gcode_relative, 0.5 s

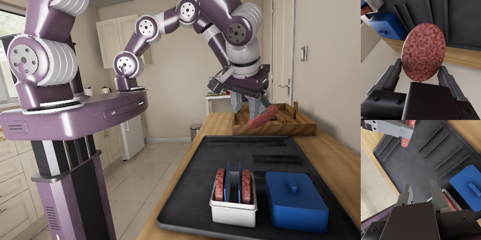R 503 -10 222, 3 52 -86, 82 -50 -27, 41. L 581 159 182, 47 -53 -70, 49 82 -29, 79. Base. Camera 477 -554 330, -28 94 -22, 96 26 -10

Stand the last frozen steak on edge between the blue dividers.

T1 G91 G1 X17.7 Y27.4 Z24.6 A8.2 B2.0 C-7.7 S40.5
T2 G91 G1 X-8.1 Y-27.0 Z29.3 A-12.7 B1.7 C15.2 S68.7
